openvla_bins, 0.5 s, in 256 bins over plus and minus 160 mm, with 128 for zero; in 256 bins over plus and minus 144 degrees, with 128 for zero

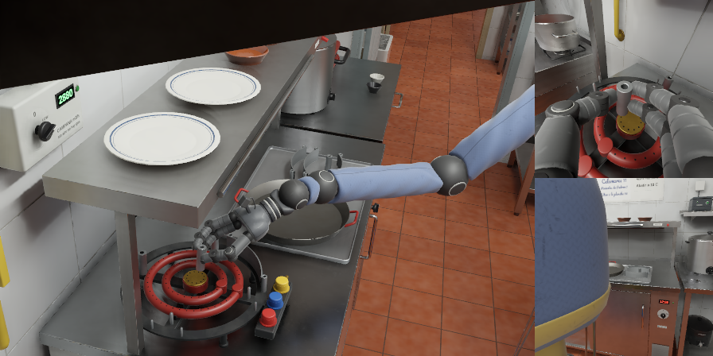R -152 180 1448, -83 53 -19, -47 -47 75, 15, tips 0 -20 176, 15 18 178, -15 17 178. Base. Camera 1070, 5 -86 -51

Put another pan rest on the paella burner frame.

87 180 62 127 123 127 1 128 128 128 128 128 128 128 128 128 128 128 128
